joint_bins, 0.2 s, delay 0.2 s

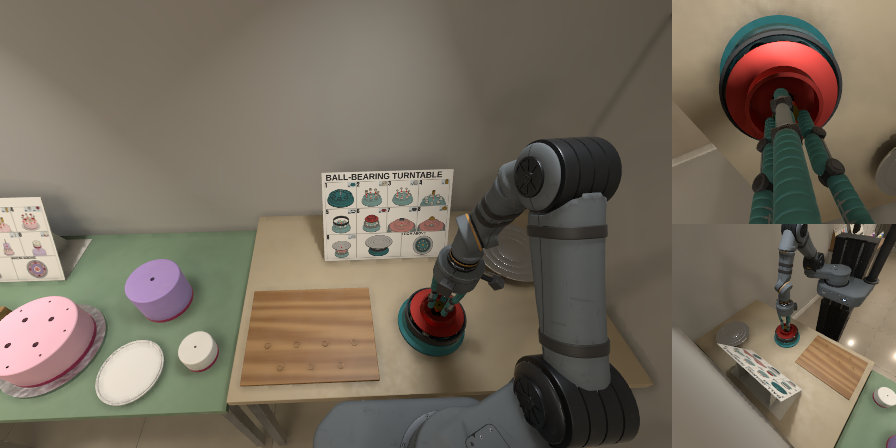R joints 65 -69 37 127 -5 18 -110, 425 -124 117, 0 0 -100, 94 33 0, 28. Torso joints 863. Base. Camera 20 166 877, 68 -2 -73, -3 -100 0

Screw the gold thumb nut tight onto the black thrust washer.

128 127 130 128 129 125 129 38 128 128 128 128
